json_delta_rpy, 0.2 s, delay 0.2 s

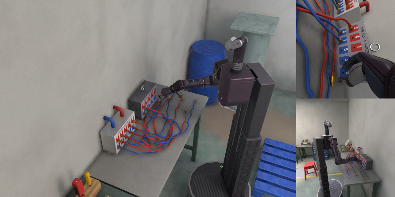R 422 -423 86, 20 -47 -86, 97 21 11, 22, tips 13 22 105, 20 57 106, 5 57 105, -8 34 56, -18 33 50. Base. Camera 683 1366 1508, -6 -78 -62, -99 10 -3

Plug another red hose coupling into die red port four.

{"arm": {"position": {"x": -13.7, "y": -16.0, "z": -3.4}, "rotation": {"roll": 2.6, "pitch": 0.4, "yaw": -7.8}, "grip": 0.28}}
